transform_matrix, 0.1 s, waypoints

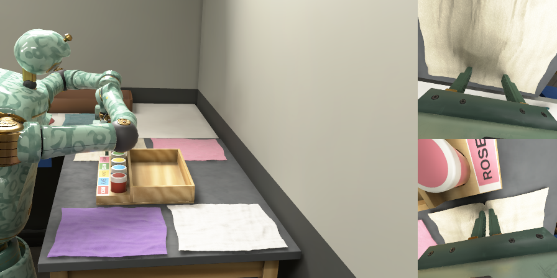R 410 151 14, 1 0 -100, -100 -1 -1, 8. L 411 340 22, 0 0 -100, -100 1 0, 66. Base. Camera 417 -1481 585, 19 94 -29, 98 -18 6
right matrix: 0.009 -1.000 0.008 0.410 -1.000 -0.009 -0.001 0.151 0.001 -0.008 -1.000 0.014; gripper: 0.008
left matrix: -0.007 -1.000 -0.002 0.411 -1.000 0.007 -0.005 0.340 0.005 0.002 -1.000 0.022; gripper: 0.066
base: 0.000 0.000 0.000

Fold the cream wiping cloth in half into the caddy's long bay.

right matrix: 0.010 -1.000 0.014 0.411 -1.000 -0.010 -0.003 0.152 0.004 -0.014 -1.000 0.012
left matrix: -0.002 -1.000 0.002 0.412 -1.000 0.002 -0.008 0.340 0.008 -0.002 -1.000 0.021
